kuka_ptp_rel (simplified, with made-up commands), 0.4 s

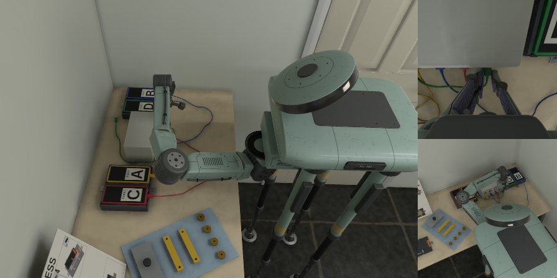R joints -27 109 77 110 -112 -94 -86, 599 -240 898, 0 -3 -100, 0 -100 3, 15. Torso joints 554. Base. Camera 469 761 1983, -4 -65 -76, -100 0 5

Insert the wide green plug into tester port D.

PTP_REL {A1 0.41, A2 -0.29, A3 0.48, A4 -1.89, A5 0.73, A6 -0.38, A7 1.56}
GRIP(0.0)
